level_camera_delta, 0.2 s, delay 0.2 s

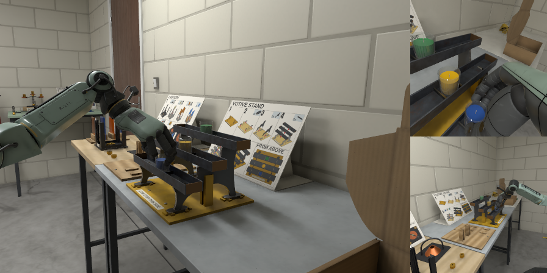R -122 212 836, 27 91 31, 78 -2 -62, 38, tips 19 24 149, 31 82 150, 8 81 150, -13 52 67. Base. Camera 329, 0 18 98, 100 -1 0

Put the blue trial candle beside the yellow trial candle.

R500500500500500500515t500493500i500512500m500511500r500498505 B500500500
